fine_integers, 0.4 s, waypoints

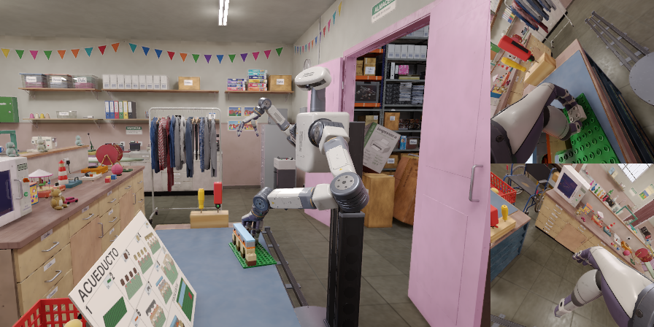R 339 -477 451, 0 0 -100, 100 0 0, 96, tips 15 -12 123, 21 106 124, 4 106 125, -13 107 122, -28 104 102. L 372 214 44, 13 4 -99, -22 98 1, 27, tips 15 -26 124, 23 -68 125, 6 -68 125, -10 -43 56, -22 -41 51. Base. Camera 491 1399 522, -7 -99 -13, -100 7 0
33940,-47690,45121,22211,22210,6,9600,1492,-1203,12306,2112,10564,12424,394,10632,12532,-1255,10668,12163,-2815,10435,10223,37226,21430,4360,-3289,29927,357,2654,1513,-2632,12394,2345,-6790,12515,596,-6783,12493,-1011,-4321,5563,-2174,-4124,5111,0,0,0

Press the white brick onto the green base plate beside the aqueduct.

33941,-47687,45123,22211,22210,7,9600,1492,-1200,12307,2112,10562,12425,393,10631,12533,-1256,10666,12164,-2815,10434,10224,37255,21418,3758,-3297,29921,359,1162,1712,-4351,11912,2268,-5999,12296,563,-5902,12194,-1045,-4270,5571,-2110,-4073,5178,-1,6,-3
